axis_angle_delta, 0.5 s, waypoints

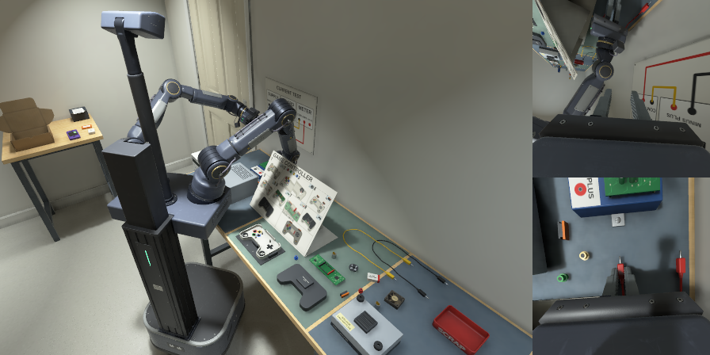R 445 -384 22, 20 26 -95, 79 -61 0, 11. L 502 -278 312, -17 -90 -41, 98 -19 0, 34. Base. Camera -895 -741 980, 79 26 -56, 30 -95 -2

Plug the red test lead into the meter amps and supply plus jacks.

right position: -2.4 -4.5 17.8; rotation: -0.08 -0.37 -0.93 3.4; gripper: 0.0
left position: -0.3 -0.4 -1.4
base: 0.0 0.0 0.0
